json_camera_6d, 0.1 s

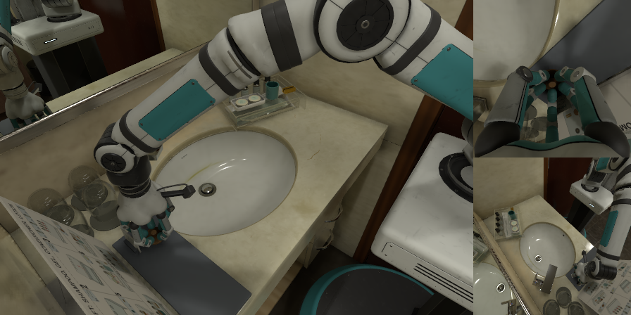R -191 169 685, 4 74 67, -72 49 -50, 25, tips 0 -21 147, 19 -6 146, 12 16 147, -12 17 147, -19 -6 146. Base. Camera 1416, -4 -74 -68
{"arm": {"position": [-0.191, 0.169, 0.685], "rotation": [0.693, 0.467, -0.549, -0.720, 0.487, -0.495], "gripper": 0.025, "thumb": [0.000, -0.021, 0.147], "index": [0.019, -0.006, 0.146], "middle": [0.012, 0.016, 0.147], "ring": [-0.012, 0.017, 0.147], "little": [-0.019, -0.006, 0.146]}, "base": [0.000, 0.000, 0.000]}

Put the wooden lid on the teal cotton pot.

{"arm": {"position": [-0.191, 0.168, 0.685], "rotation": [0.693, 0.467, -0.549, -0.720, 0.487, -0.495], "gripper": 0.016, "thumb": [0.000, -0.016, 0.147], "index": [0.015, -0.005, 0.146], "middle": [0.009, 0.012, 0.147], "ring": [-0.009, 0.013, 0.147], "little": [-0.015, -0.005, 0.146]}, "base": [0.000, 0.000, 0.000]}
